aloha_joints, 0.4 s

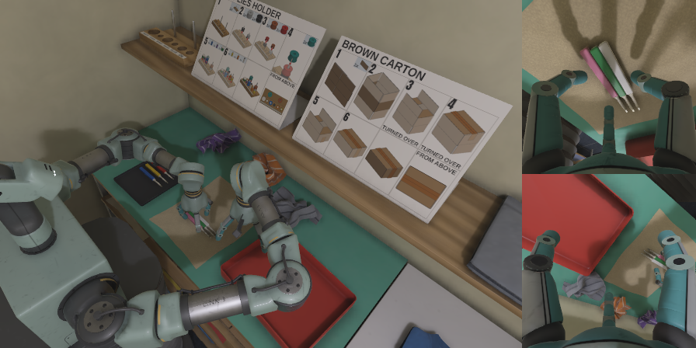R joints 96 38 -81 107 -126 126 116, 468 -171 194, 0 0 -100, 0 100 0, 142, tips 0 -82 147, 71 41 147, -71 41 147. L joints 77 24 -85 106 -139 114 43, 454 67 33, 0 0 -100, 100 -1 0, 71, tips 0 44 147, 38 -22 146, -38 -22 147. Torso joints 293. Base. Camera 47 -579 1043, 53 46 -71, 70 -71 6
[1.350, 0.418, -1.486, 1.850, -2.420, 1.982, 0.756, 0.50, 0.000, 0.044, 0.147, 0.038, -0.022, 0.146, -0.038, -0.022, 0.147, 1.682, 0.662, -1.413, 1.873, -2.191, 2.191, 2.031, 1.00, 0.000, -0.082, 0.147, 0.071, 0.041, 0.147, -0.071, 0.041, 0.147, 0.293, 0.000, 0.000, 0.000]

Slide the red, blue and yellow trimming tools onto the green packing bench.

[1.418, 0.545, -1.465, 1.913, -2.353, 2.010, 0.680, 0.57, 0.000, 0.049, 0.147, 0.042, -0.025, 0.146, -0.042, -0.025, 0.147, 1.682, 0.662, -1.413, 1.873, -2.191, 2.191, 2.032, 1.00, 0.000, -0.082, 0.147, 0.071, 0.041, 0.147, -0.071, 0.041, 0.147, 0.293, 0.000, 0.000, 0.000]
